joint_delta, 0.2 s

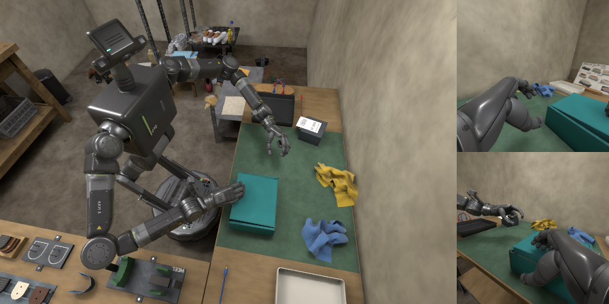R joints 37 60 -64 116 56 -11 41, 416 -91 104, 5 70 -71, 87 31 37, 70, tips 15 4 124, 21 89 125, 4 90 126, -12 90 121, -27 92 108. L joints 61 51 -85 87 23 14 93, 560 119 130, 14 -83 -54, -89 14 -44, 48, tips 15 -16 124, 23 -79 126, 7 -79 125, -10 -40 66, -22 -39 60. Torso joints 316. Base. Camera 596 -494 981, -24 53 -81, 94 34 -5

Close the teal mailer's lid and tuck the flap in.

R515499475488524500492501t500500500i500500500m500500500r499497500l500500500 L310498736521503524289483t500494500i500508500m500509500r500500500l500500499 B500500500
